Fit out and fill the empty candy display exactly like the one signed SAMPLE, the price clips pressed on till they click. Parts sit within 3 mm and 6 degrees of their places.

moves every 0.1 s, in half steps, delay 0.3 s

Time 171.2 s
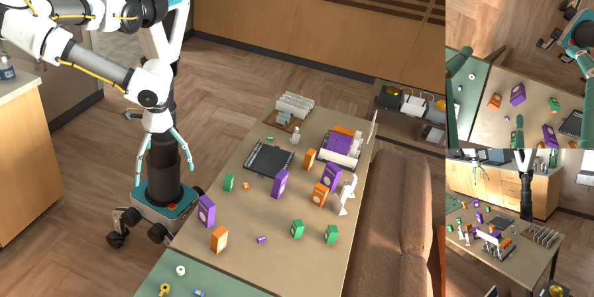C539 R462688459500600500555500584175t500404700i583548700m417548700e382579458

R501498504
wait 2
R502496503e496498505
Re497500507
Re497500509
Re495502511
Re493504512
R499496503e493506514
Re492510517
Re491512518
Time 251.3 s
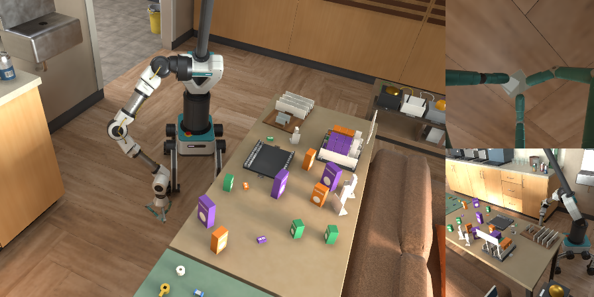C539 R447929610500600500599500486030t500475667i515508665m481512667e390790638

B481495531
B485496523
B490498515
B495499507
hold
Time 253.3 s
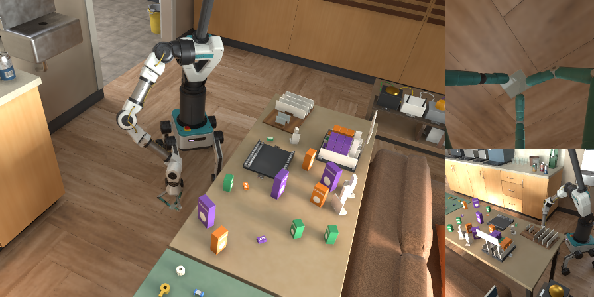C539 R460912616500600499600500500030t500475667i515508665m481512667e398778647

R501438501e512446524
R501442501e515448524
R500442503e515448524
R500440503e512446524
R499442504e514448526
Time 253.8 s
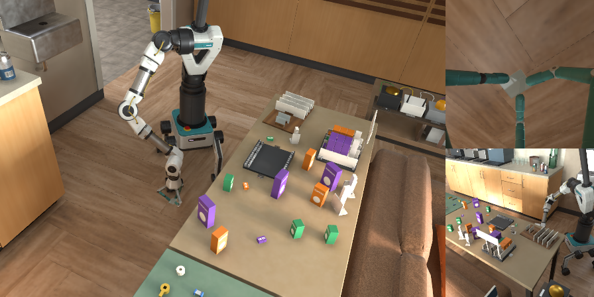C539 R460901616500600499600500500030t500475667i515508665m481512667e399769651

R500442506e515448524
R499444504e517448526
R500442503e515446524
R500442506e515448524
R500444506e517450526
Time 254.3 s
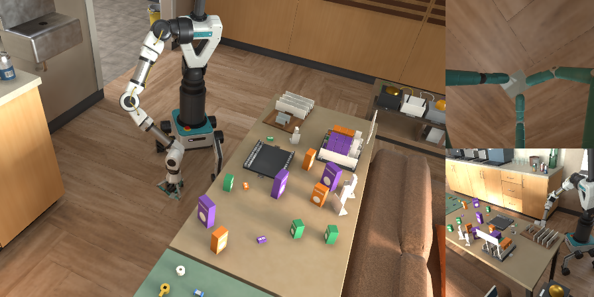C539 R460889616500600499600500500030t500475667i515508665m481512667e402757657

R499444507e517450526
R499444507501500501500e519452528
R500450508e524454530
R499460507e528462529
R499474507e524476527
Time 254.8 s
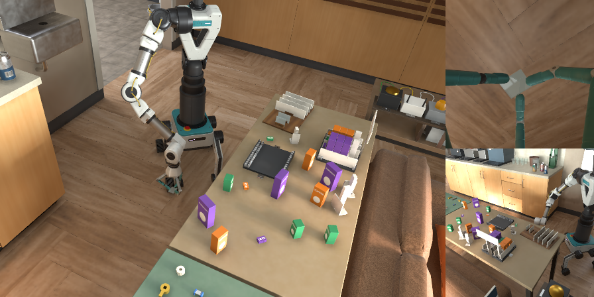C539 R460879617500600499600500500030t500475667i515508665m481512667e404747662

R500486506e517490520
Re507500513
R500494503500500500500
Rm503495499
hold
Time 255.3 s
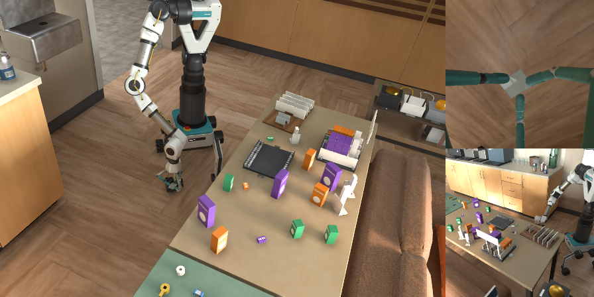C539 R459874619500600500600500500030t500475667i515508665m481512667e408742666

R500496500
hold
hold
R492498500
R470500501499502501500
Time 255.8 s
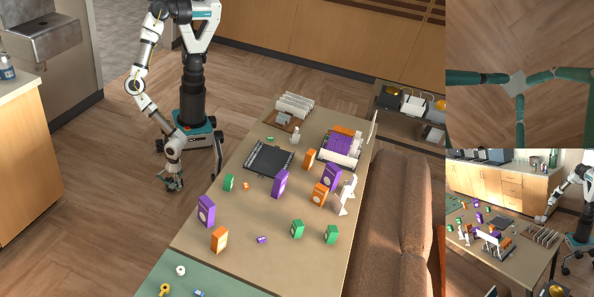C539 R459874619500600500600500500030t500476667i515508665m480512668e408743667

R436506504496504501500
R402508506494506503500
R368510508491506503500
R341506512491504503500
R320500522490504504500e389460536
R305488529489500506500e378446535
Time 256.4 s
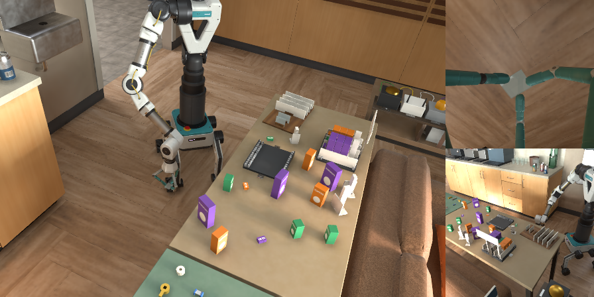C539 R450875619499600498600501498030t500476667i515508665m480512668e400741670

R297476539486498506500e371432540
R296464549486494506500e369420544
R303448556484490507500e371408548
R313436563484486507500e376398551
R328424570486484506500e385392554
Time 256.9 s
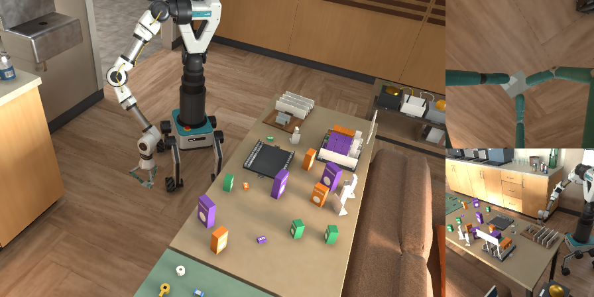C539 R414875623496599491600504497030t500476667i515508665m480512668e377731677

R348418576486480506500e398390555
R373420576487480504500m504494497e415396553
R402426568489480503500e433408546
R427438560490482501500e449424536
R449448548493486501500e463440528
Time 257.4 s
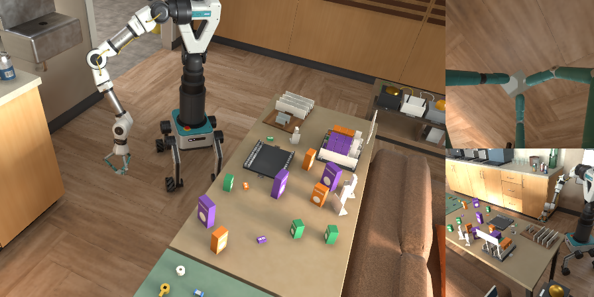C539 R379862634493598480599509506030t500476667i515508665m480512668e355711688

R463460539494488500500
R476470527
R484480518
hold
hold
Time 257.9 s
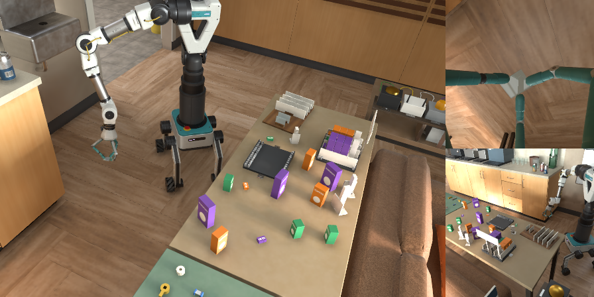C539 R366852644494596474598511516030t500476667i515508665m481512668e347698694

hold
hold
R506482483497498497500
R512468463493496493500
R518452444492494489500
R521444435490492487500
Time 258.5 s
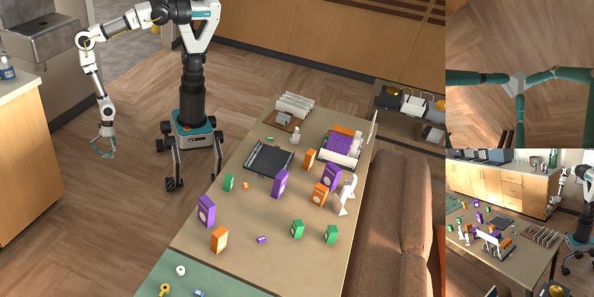C539 R365850646494596474598510517030t500476667i515508665m481512668e346697694

R523436430490490484500
R526430427490490484500
R529420424489488483500
R533414423490488482500
R536406423490486482500
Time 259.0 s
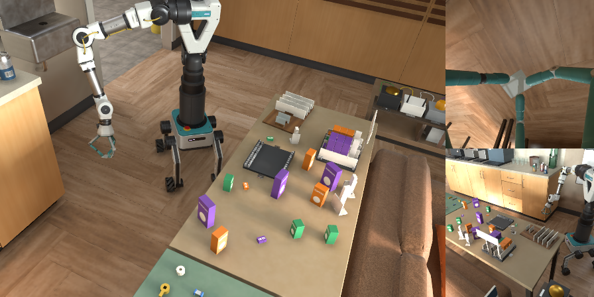C539 R369841635503595469598504521030t500476667i515508665m481512668e345690693

R539400423490484482500
R540394427490480482500
R542388428492478483500
R543384435492478483500
R544380440495476483500
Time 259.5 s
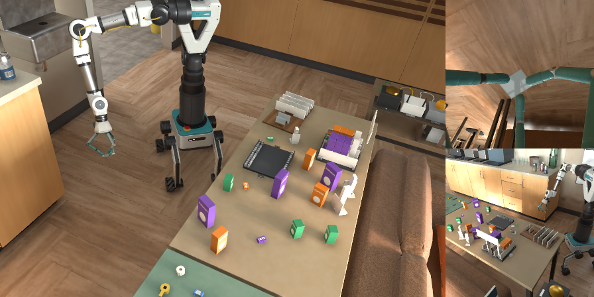C539 R376825619517592463595494529030t500476667i515508665m481512668e343680691

R544376448497474486500e497444494
R544374457499474487500
R541372465500472492500
R540372475501472493500
R538372482503470494500e500448508
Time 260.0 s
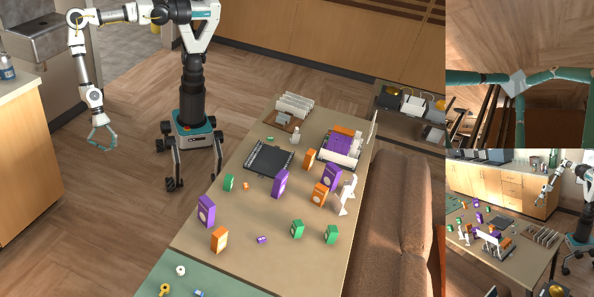C539 R385802607532587464589486544030t500476667i515508665m481512668e342667689

R534374492506470497500e500452511
R531376500507468501500
R527380507508468503500
R522384517510470507500
R518386521511470509500
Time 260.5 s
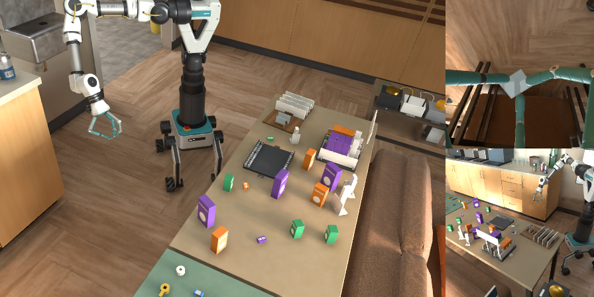C539 R393778603542586472578482560030t500476667i515508665m481512668e343655690

R512390527513472513500
R508394531514474514500
R502400534514474517500
R497404537513476519500
R493408538512478521500
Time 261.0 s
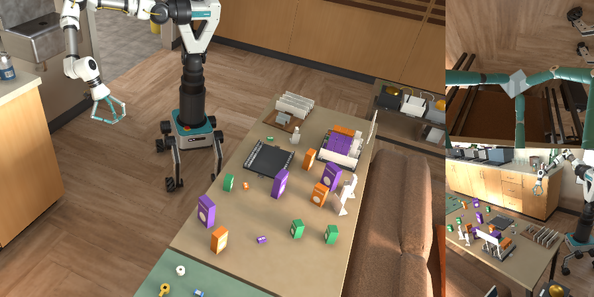C539 R396759607541590484567482572030t500476667i515508665m481512668e344645691

R490410538514480523500
R487414538514482526500
R484420538514484526500
R481422538512486527500
R480426537511488526500
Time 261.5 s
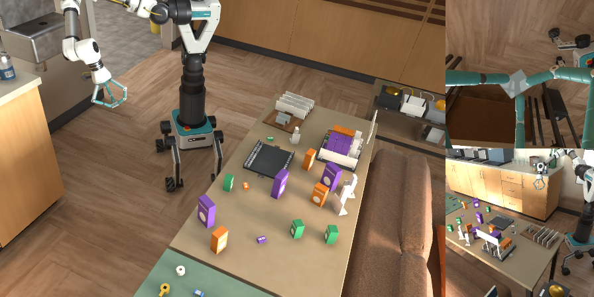C539 R394739615529596499557483580030t500476667i515508665m481512668e350627692

R478428535511488526500
R478432535511490526500
R478436532510492524500
R478440529507494524500
R481444527508494523500
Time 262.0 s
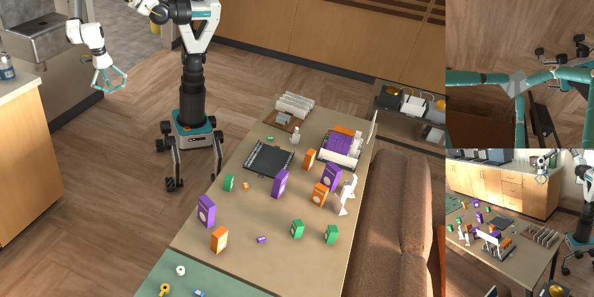C539 R389725622512599508552487584030t500476667i515508665m481512668e357612694

R483448522507496521500
R489464517
R493478510503498509500
hold
hold
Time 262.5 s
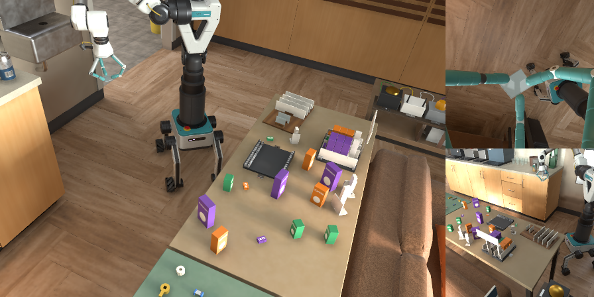C539 R384715627496599514551490586030t500476667i515508665m481512668e365603696

hold
hold
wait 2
R503498503
R504498504
hold
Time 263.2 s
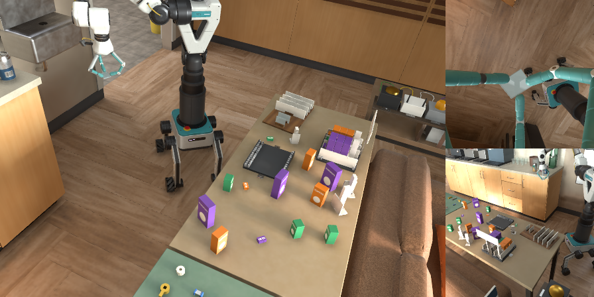C539 R383713628494599515550490586030t500476667i515508665m481512668e365602696

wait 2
B500500501
B501502506
B502505515
B504509527
B505513538
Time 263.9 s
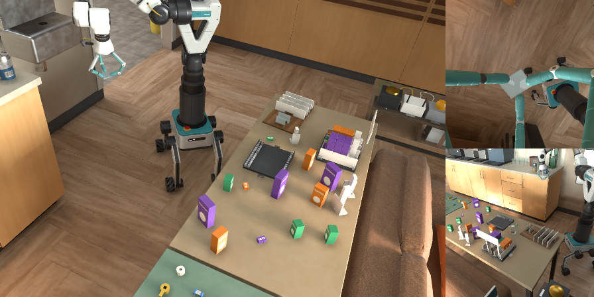C539 R384713628494599515550490586030t500476667i515508665m481512668e366602695

B507516548
B508519557
B509521565
B509524572
B510525578
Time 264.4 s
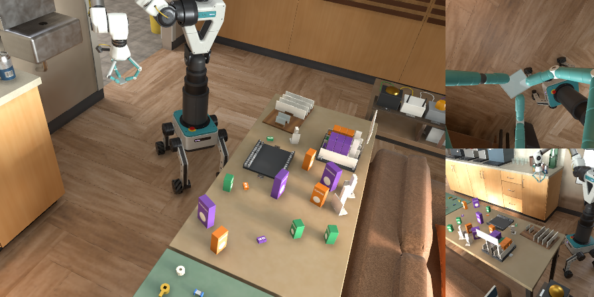C539 R410713615492599514537490593030t500476667i515508665m481512668e382601679

B511527581
B511527583
B511527583
B510527582
B510526578
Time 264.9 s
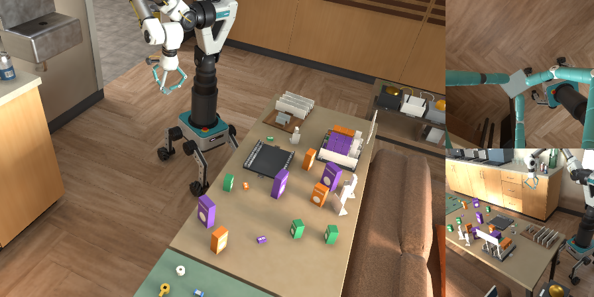C539 R464713601488599511510490599030t500476667i515508665m481512668e419601655

B509525574
B509522568
B508520560
B507516551
B506513542
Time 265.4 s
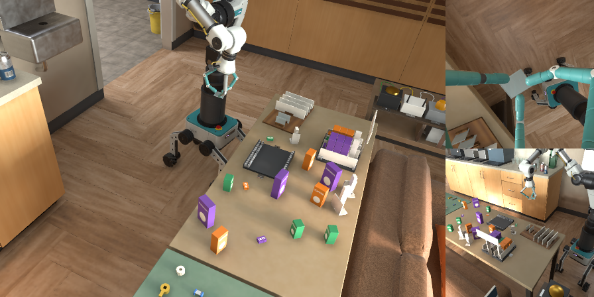C539 R518713602485599507482490598030t500476667i515508665m481512668e461602642

B504510531
B503506520
hold
hold
hold
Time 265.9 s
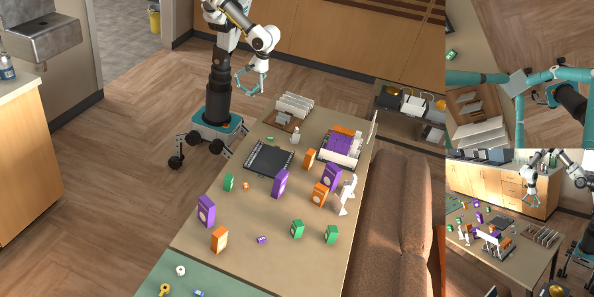C539 R545713608485599505469490595030t500476667i515508665m481512668e482602639

hold
hold
hold
hold
hold
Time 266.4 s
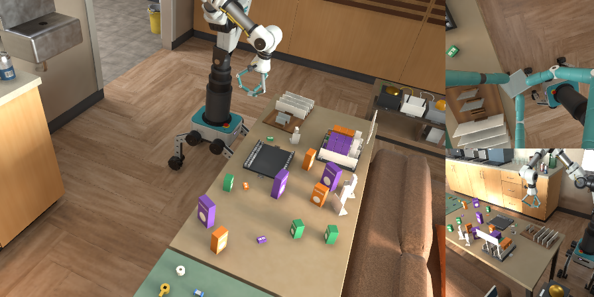C539 R545713608485599505469490594030t500476667i515508665m481512668e483602639

hold
E502501
E516503
E544508
E578514
E611520
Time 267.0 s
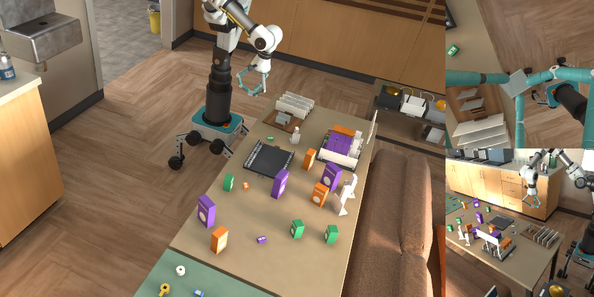C539 R545713608485599505469490594030t500476667i515508665m481512668e483602639

E634524
Rt500503499m504494497 E645526
E641525
E624522
E595517
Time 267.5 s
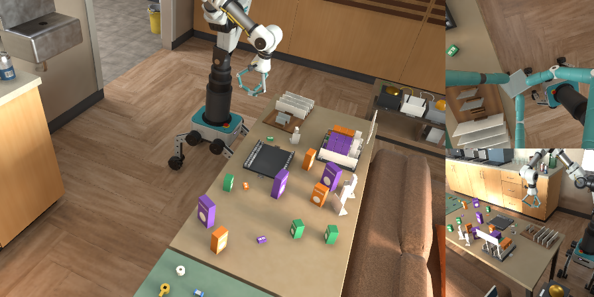C539 R545713608485599505469490594030t500476667i515508665m481512668e483602639

E559511
hold
hold
hold
hold
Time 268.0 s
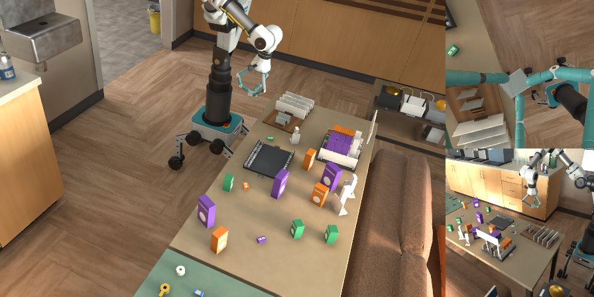C539 R545713608485599505469490594030t500475668i515508665m481511667e483602639

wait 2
R497508493499502498500
R492520479499504498500
R484536448498508496500
R475548416496512495500
R466554388494518492500
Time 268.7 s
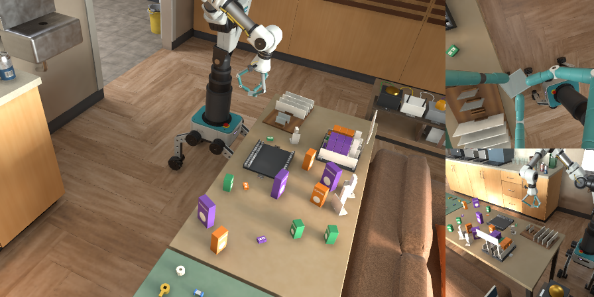C539 R545714607486599505469491595030t500475668i515508665m481511667e483602639

R460558371493522490500
R456558363492524488500
R456558359492524488500t500504498
R456558359492526488500
R457560361493524490500
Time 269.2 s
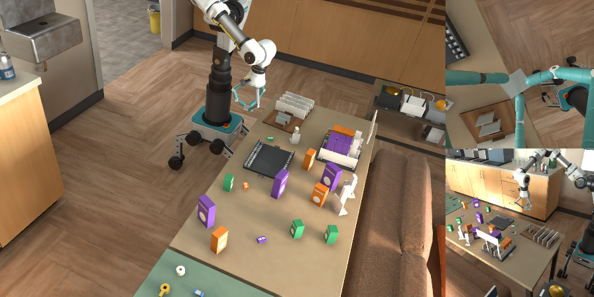C539 R540725586491600504480494598030t500475668i515508665m481511667e481612631

R460570371493522490500
R464576389494520492500
R473572422
R483558455495510498500
R490536480
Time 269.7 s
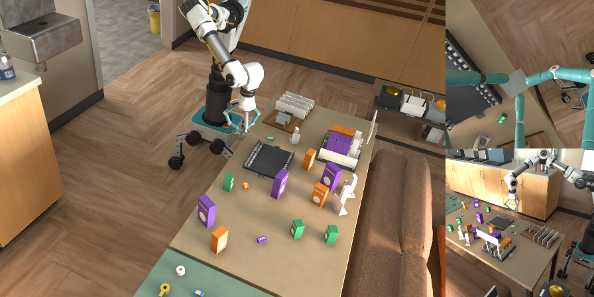C539 R533738560499600502495498600030t500475668i515508665m481511667e480629622

R497518495
R498504501497500499500
hold
hold
hold
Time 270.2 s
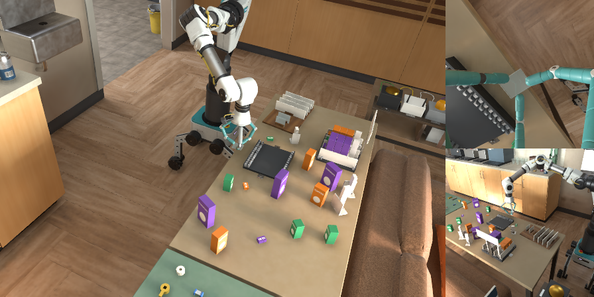C539 R531746553500600500500500600030t500475668i515508665m481511667e481635619

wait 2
R500506504500498500500
R502516504500496500500
R502522504
R501522502
R499516503
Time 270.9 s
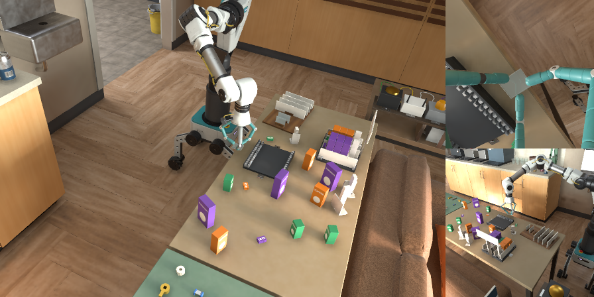C539 R531747553500600500499500600030t500475668i515508665m481511667e481636619

R497512504
hold
Rm502496499
Rt500501500m501498500
Rt500499500m499500500
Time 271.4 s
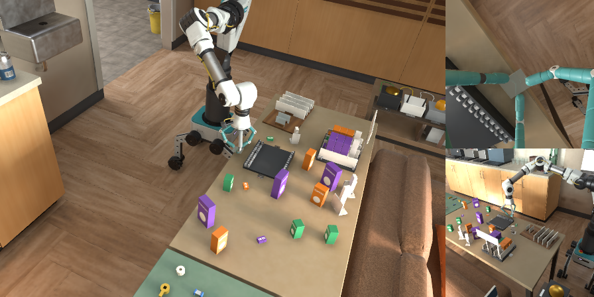C539 R531751553500600500497500600030t500475667i515508665m481511667e481638618

Rt500498500i501501500
R500498504t500497500i502501500m498501499
Rt500496501i503502500m497502500
Rt500494503i507504500m495503500
Rt500496503i509505501
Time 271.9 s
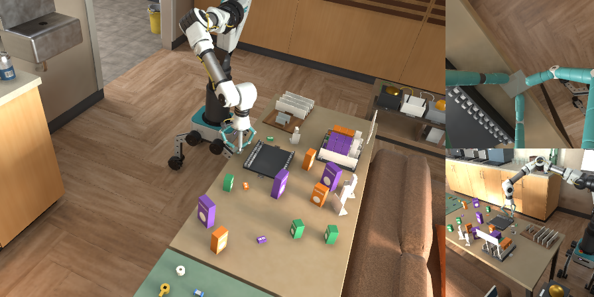C539 R531751553500600500498500600032t500474667i516509665m480512668e481639618

Rt500498502i506504502
Rt500498501i503502502
hold
R499492503
R499484503
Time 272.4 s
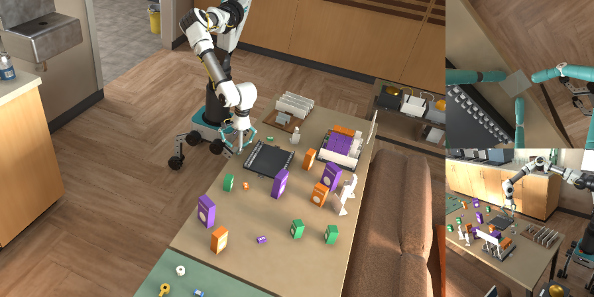C539 R531751553500600500498500600046t500470669i525514667m475515668e481638618

R499472503
R497458504t500501498
R498442505t500502498
R497430504t500502498
R495422507
R491424509
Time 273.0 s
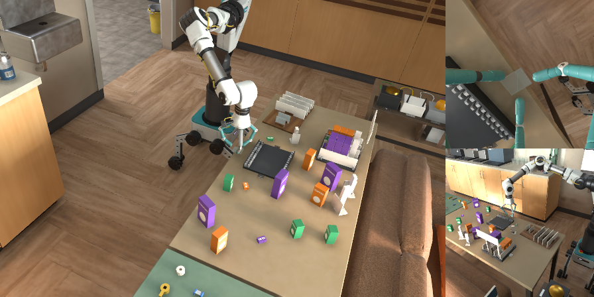C539 R531747553500600500498500600047t500469669i525514668m475515668e481636619

R490444507
R494466505
hold
hold
hold
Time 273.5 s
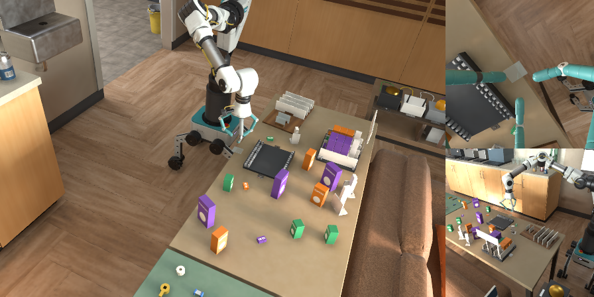C539 R530735554500600500498500600046t500470667i525514668m475515668e479629622

R498496505
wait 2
Rt500500501
Rt500492510i507504510m493504510
Rt500471525i524514525m476514525
Rt500449529i544526530m456525530
Rt500451519i547527519m453527519
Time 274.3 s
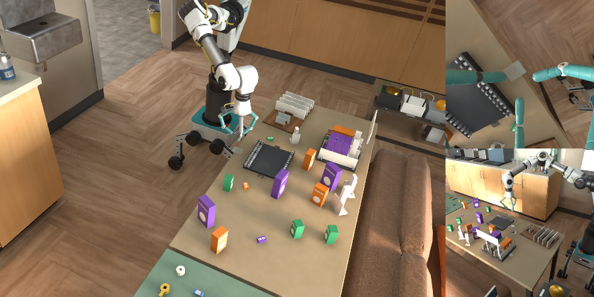C539 R530734554500600500498500600047t500470668i526515668m475515668e479629623

Rt500472507
Rt500486500i512507500m488507500
hold
Rt500496499
R499496503499502498500t500502500i498499500m502499500
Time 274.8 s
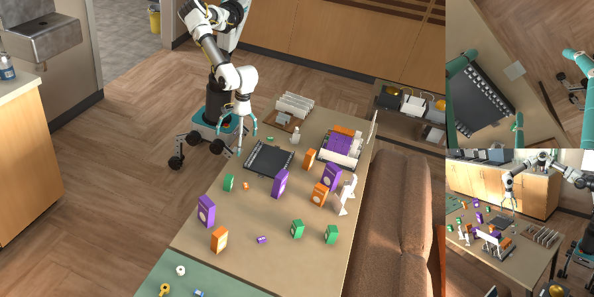C539 R530734554500600500498500600174t500409701i582547700m418547700e479629623

R495498504497508495500t500509500i493496500m507496500
R492502506496520487500t500512500i490494500m510494500
R485506510492538475500t500511500i490494500m510494500
R477508511490558460500t500511500i491495500m509495500
R473510513491572449500t500511500i491495500m509495500
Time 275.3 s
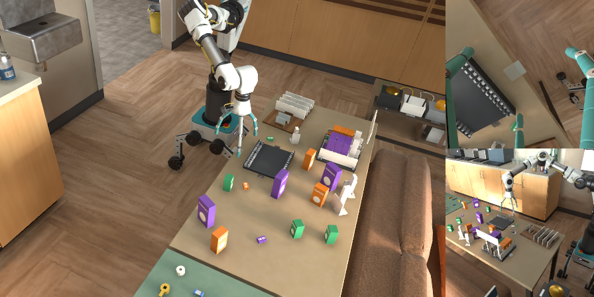C539 R530734554501600499499501600166t500411700i578545700m422545700e478629623

R469512515494582441500t500511500i491495500m509495500
R469516515500584436500t500511500i491495500m509494500
R471518514506584430500t500511500i491494500m509494500
R471520514512580428500t500511500i491494500m510495500
R470520512517576425500t500511500i490494500m510495500
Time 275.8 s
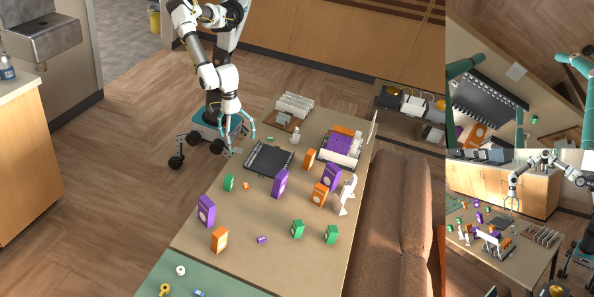C539 R528736555527596488539500592130t500430700i562536700m438536700e460627633

R473522513523572424500t500511500i490495500m510495500
R475522512527566423500t500511500i490495500m510494500
R479524512532562420500t500512500i490494500m510494500
R481526511536556418500t500512500i490494500m510494500
R483528510541552416500t500512500i490494500m510494500
